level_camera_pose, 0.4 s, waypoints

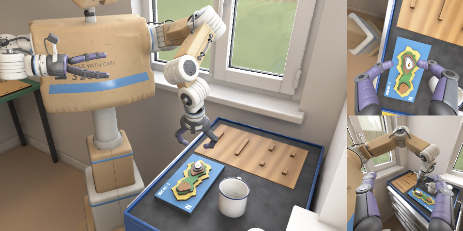R -206 255 763, 97 7 25, 24 8 -97, 126, tips 0 -74 146, 0 74 147. L 74 534 750, 8 96 28, 96 -1 -27, 48, tips 0 32 133, 0 -33 136. Base. Camera 649, 0 49 87, 100 0 0
R449564441597507525524508403126t500500500i500500500 L518633437508596528596499473048t500500500i500500500 B500500500

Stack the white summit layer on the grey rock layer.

L516623446508595529596500474059t500505504i500495502
